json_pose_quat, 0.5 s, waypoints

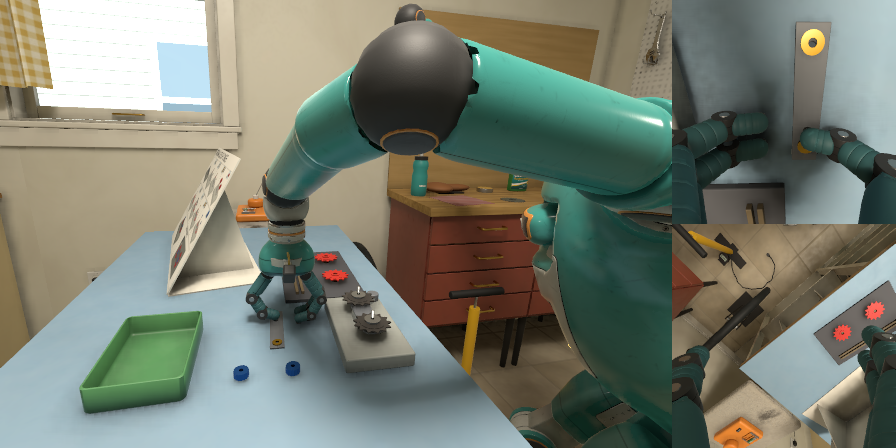R 478 -167 341, 0 0 -100, 0 100 0, 126, tips 0 -75 146, 12 74 147, -12 74 147. L 542 277 3, 1 0 -100, 85 53 1, 24, tips 0 21 130, 12 -20 131, -12 -20 131. Base. Camera 253 725 318, 40 -88 -26, -91 -42 3
{"right": {"position": [0.478, -0.167, 0.341], "rotation": [0.001, 0.000, 1.000, 0.001], "gripper": 0.126, "thumb": [0.000, -0.075, 0.146], "index": [0.012, 0.074, 0.147], "middle": [-0.012, 0.074, 0.147]}, "left": {"position": [0.542, 0.277, 0.003], "rotation": [0.006, 0.483, 0.876, 0.001], "gripper": 0.024, "thumb": [0.000, 0.021, 0.130], "index": [0.012, -0.020, 0.131], "middle": [-0.012, -0.020, 0.131]}, "base": [0.000, 0.000, 0.000]}

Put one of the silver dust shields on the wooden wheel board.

{"left": {"position": [0.540, 0.282, 0.004], "rotation": [0.006, 0.582, 0.813, 0.000]}}
